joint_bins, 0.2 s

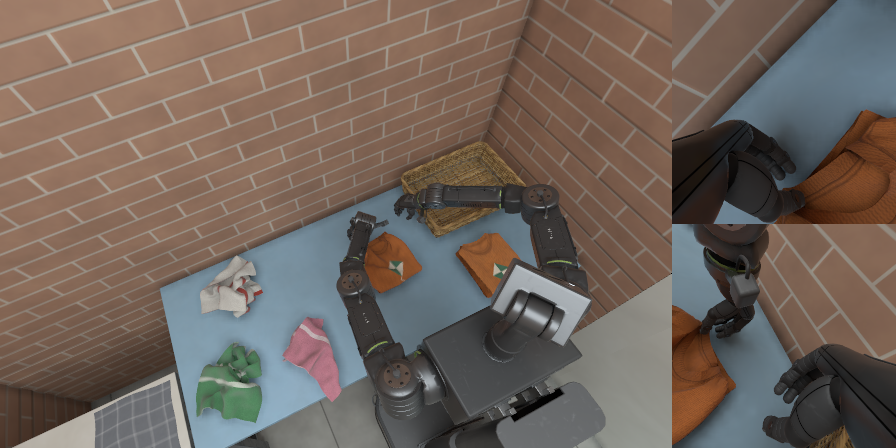R joints 82 38 -103 85 68 -37 28, 614 -134 132, 0 1 -100, 86 50 0, 22, tips 12 22 104, 18 57 105, 3 56 105, -10 57 102, -23 58 92. L joints 67 0 -85 35 59 -59 42, 632 25 33, -31 0 -95, -95 -1 31, 18, tips 13 -23 105, 18 -53 106, 4 -56 105, -11 -54 102, -24 -55 92. Torso joints 779. Base. Camera -13 329 1328, 50 -16 -85, -41 -91 -7

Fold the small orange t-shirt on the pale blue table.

128 128 128 128 128 128 128 70 128 128 128 128 128 128 128 128 128 128 128 128 128 128 128 128 128 128 128 128 128 128 58 128 127 128 128 128 128 128 129 128 128 128 128 128 128 128 128 128 128 128
